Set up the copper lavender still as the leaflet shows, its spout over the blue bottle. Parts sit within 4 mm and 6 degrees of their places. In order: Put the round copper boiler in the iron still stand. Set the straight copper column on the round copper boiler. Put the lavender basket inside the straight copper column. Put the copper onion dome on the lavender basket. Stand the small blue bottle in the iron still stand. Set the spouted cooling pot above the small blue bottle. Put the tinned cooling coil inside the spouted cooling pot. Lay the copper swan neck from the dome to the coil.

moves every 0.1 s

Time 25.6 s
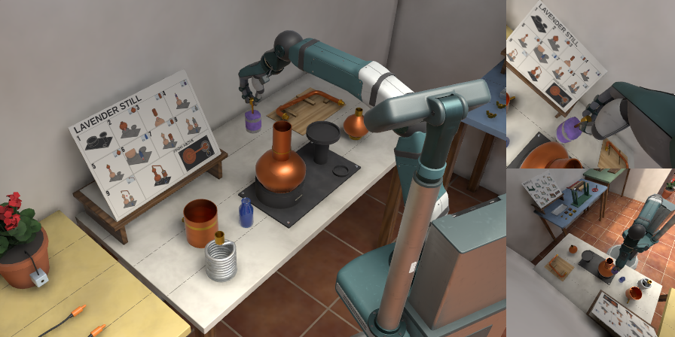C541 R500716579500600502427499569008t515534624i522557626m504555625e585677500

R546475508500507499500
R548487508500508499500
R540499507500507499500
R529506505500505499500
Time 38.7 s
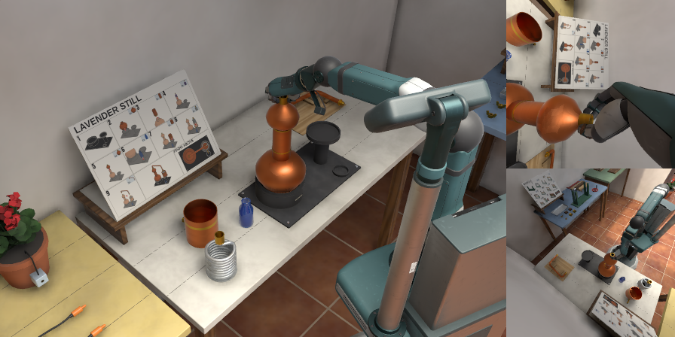C541 R520719580508579561401497516020t515529624i522563626m504564626e605673481

hold
Rt501510498i499493498m500496499
Rt501500500i500499500m500499500
Rt500498500i500502500m500502500
Rt500496500i500504500m500504500
Rt500491499i500511499m500511499
R500499500t500479500i500523499m500518499
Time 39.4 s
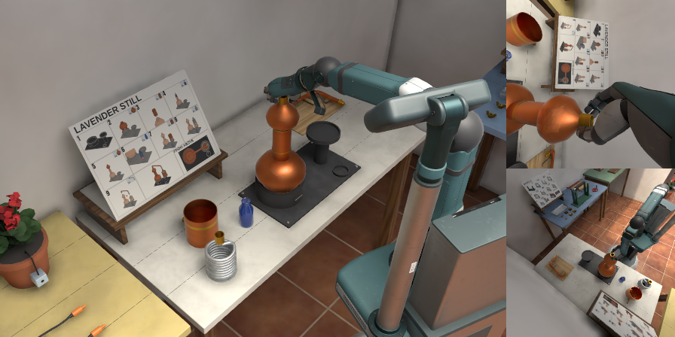C541 R520719580508579561401498516035t515521624i522572626m504572626e605673481

R499490495499501501500t500483500i500519499m500517499
R497483489497502503500i500511500m500512500
R493491481492505507500m500505500
R489507475487509511500
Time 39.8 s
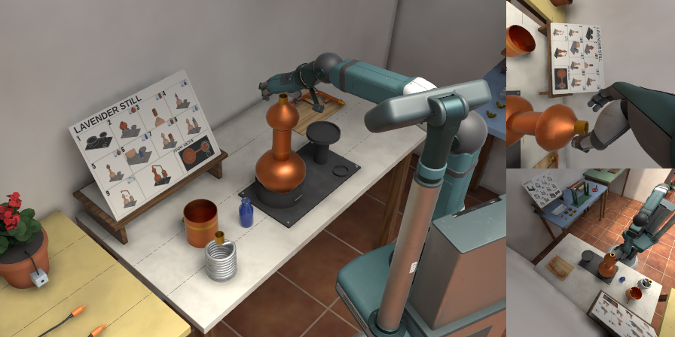C541 R518715574505584554403492521065t515507624i522587625m504586625e606673480

R487524474483513514500
R486536475481515515500
R485543477480516516500
R484547479480517515500
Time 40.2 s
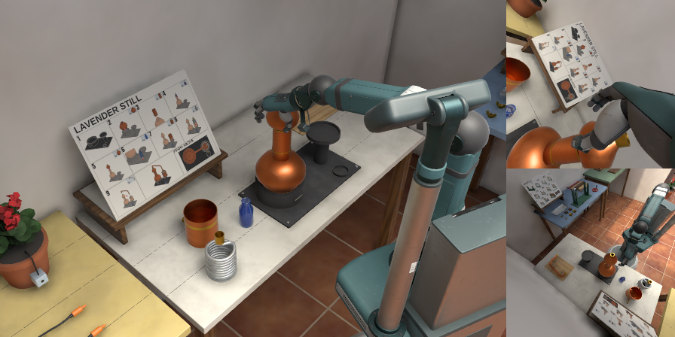C541 R512731563494595530414480546065t515507624i522587625m504587625e607673479

R485549482480517515500
R486551484480518514500
R486552486480518514500
R487552488480518513500
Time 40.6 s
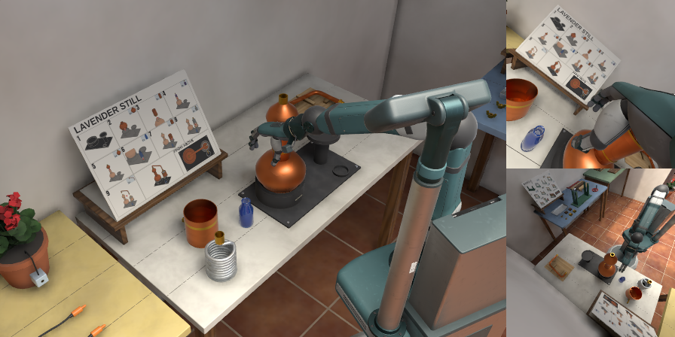C541 R505753556478597505434481572065t515507624i522587625m504587625e603673483

R487553490480519513500
R488554491480519513500
R488554492482518512500
R488550493484516511500
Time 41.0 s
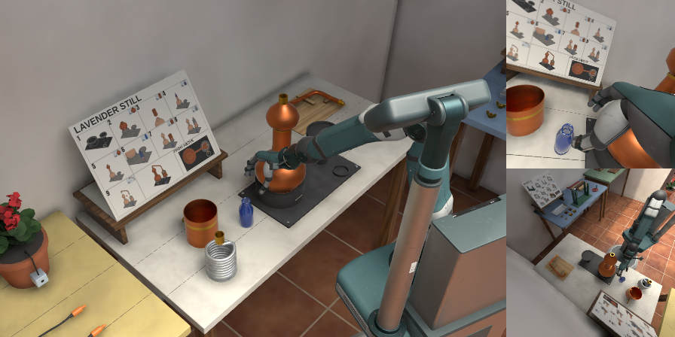C541 R499776552460591487458494590065t515507624i522587625m504587625e591674492

R490541494488511508500
R493531496493506504500
R497516498
hold
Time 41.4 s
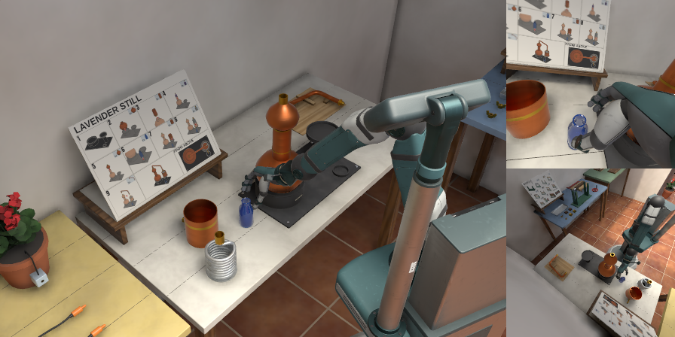C541 R497787550453587483466500594065t515507624i522587625m504587625e582677498

R500500500
hold
R499501500t500504500i499496500m500497500
R498508499t500508500m500498500
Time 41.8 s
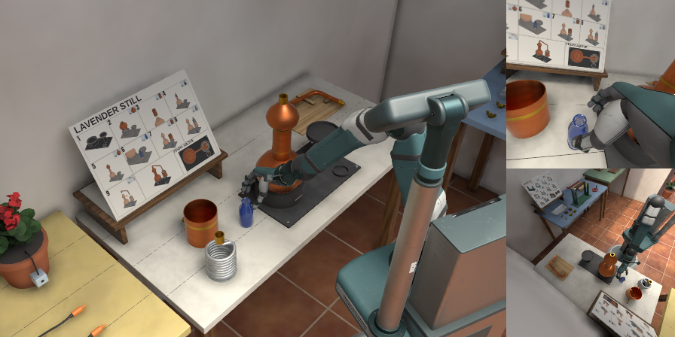C541 R496787550453587483465500594062t515508624i521585626m504585625e582677499

R496517498t500503500m500497500
R494522498500499500500t500509500i500495500m500497500
R494522498t500499500i500499500m500499500
R495519498500499500500t500498500
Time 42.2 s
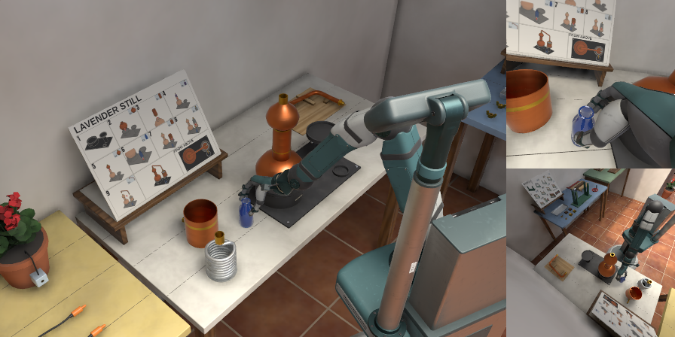C541 R494796549454587482464500593053t515514624i521581626m504583625e575680503

R496516498i500502500
R498509499
hold
hold
Rt500505500i500495500m500495500
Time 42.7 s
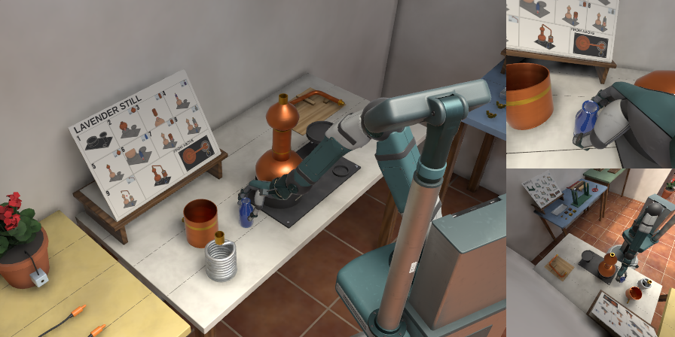C541 R493799549454587482464500593057t515511624i521583626m504583625e572682505

hold
Rt500505500i500495500m500495500
Rt500504500i500495500m500495500
Rt500504500i500495500m500495500
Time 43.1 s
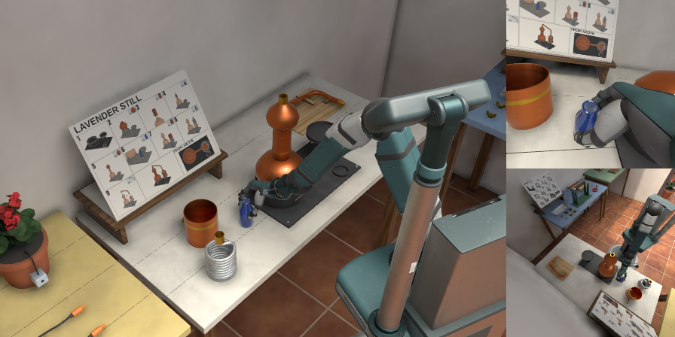C541 R493799549454587482464500593046t515516624i521577626m504577625e572682505

Rt500504500i500495500m500495500
Rt500504500i500494500m500495500
Rt500499500i500499500m500498500
Rt501512498i500492498m500496499
Rt502526493i500484495m500493497
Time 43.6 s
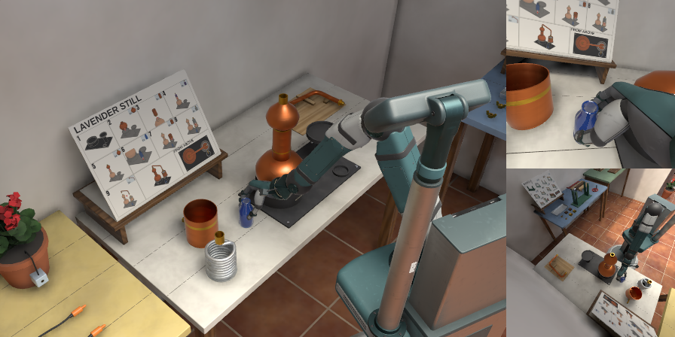C541 R493799549454587482464500593040t515517624i521572626m504573626e572682505

Rt503536488i499478493m500489496
Rt503535489
Rt503535489i499477493m500488496
R501498499
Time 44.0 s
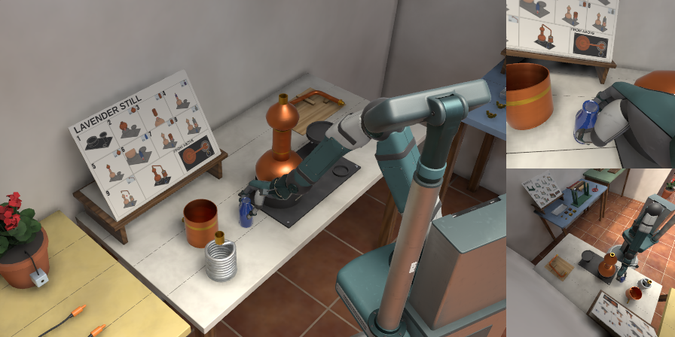C541 R493799549454587482464500593037t515520624i520572625m504572625e572682505

R504489498
R508478498
R515469497500501500500
R521463496500502500500
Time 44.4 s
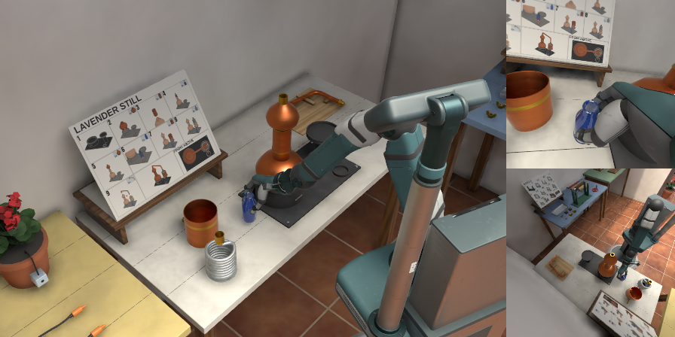C541 R497791548453587482464500593037t515520624i521572625m504572625e579678500

R526459497500503500500
R531457498500504500500
R534457502500505500500
R536459506500507500500
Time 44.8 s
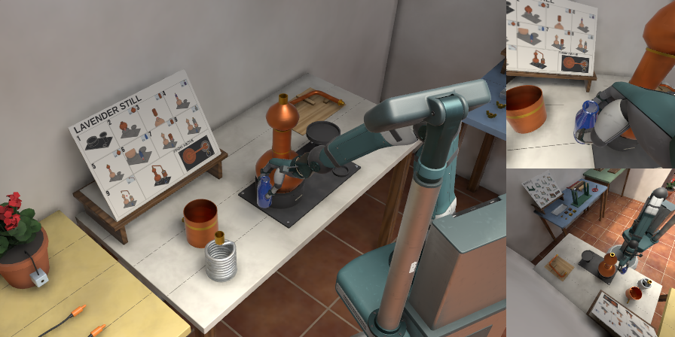C541 R509773548452586485470500595037t515520624i521572625m504572625e598673487

R538463513500509500500
R540468520500511499500
R541475527500512499500
R542482531500514499500
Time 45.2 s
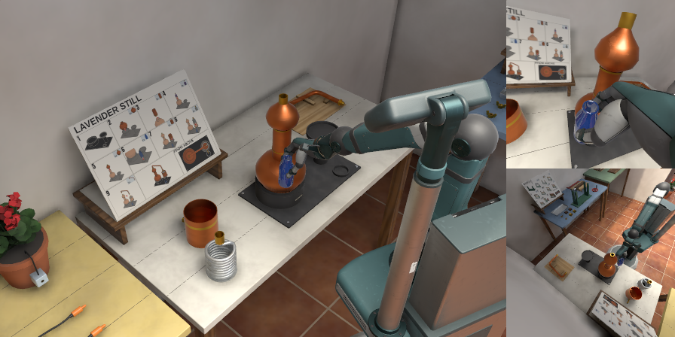C541 R525760555450586492484500599037t515520624i521572625m504572625e611673474

R544490534500515499500
R546498536500515499500
R546506535500515499500
R546513533500515500500
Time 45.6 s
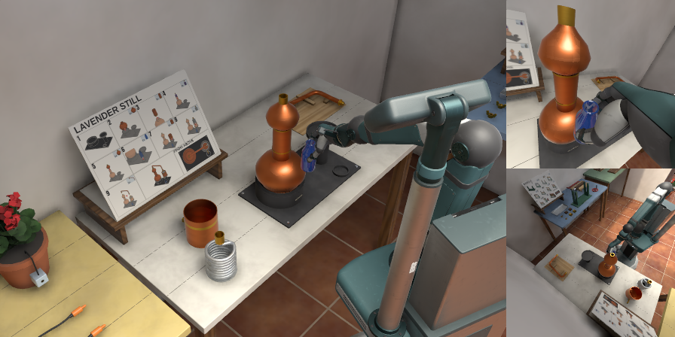C541 R543758568450586502505500600037t515520624i521572625m504572625e611674471

R546519532500515500500
R545524532500514499500
R542527533501513499500
R539530534501512499500
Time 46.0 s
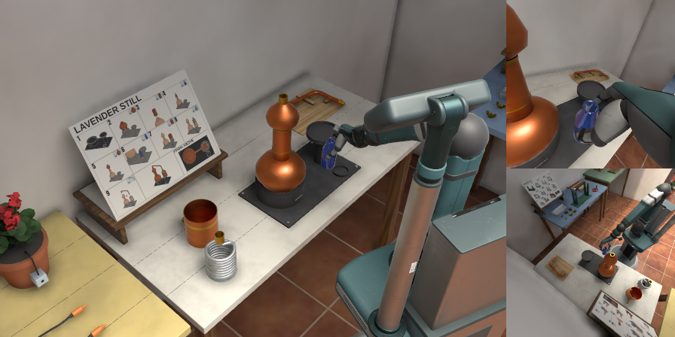C541 R560767581451586512525501597037t515520624i521572625m504572625e606673478

R534532536500511499500
R529533538500509500500
R524534540501508500500
R519533539501506500500
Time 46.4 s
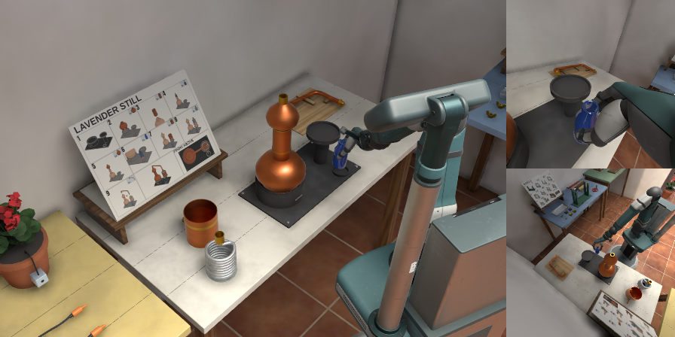C541 R571781596453586518537501593037t515520624i521572625m504572625e601674498

R513530531
R508524521500502499500
R505514510
R503505504501501500500
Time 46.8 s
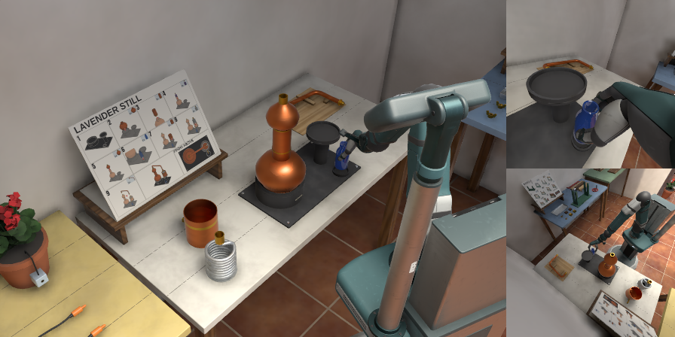C541 R574791606454587520540501591037t515520624i521572625m504572625e599679512

hold
hold
R500506501499500499500
R500511501498500499500
